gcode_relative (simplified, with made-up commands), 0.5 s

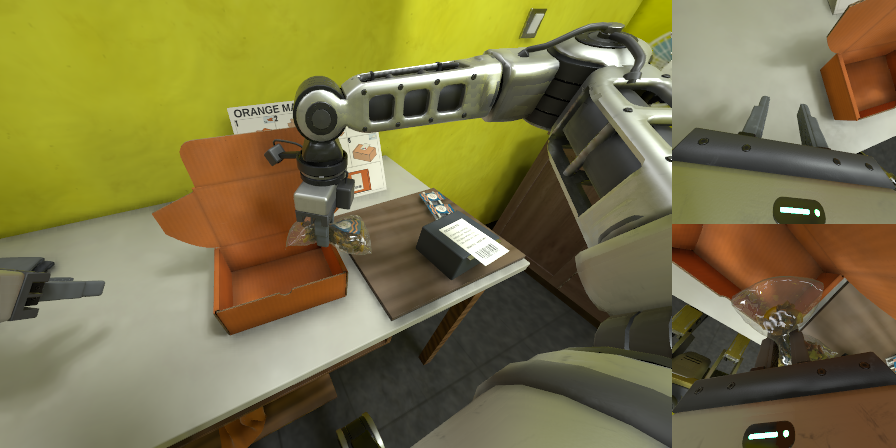R 392 -148 151, 0 0 -100, 76 -66 0, 15. L 440 211 160, 50 -31 -81, -53 -85 0, 40. Base. Head -26 42. Camera 115 -36 445, 67 -32 -67, -43 -90 0

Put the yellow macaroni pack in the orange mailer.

T1 G91 G1 X17.8 Y57.7 Z-19.0 A-0.1 B0.2 C20.8 S13.9
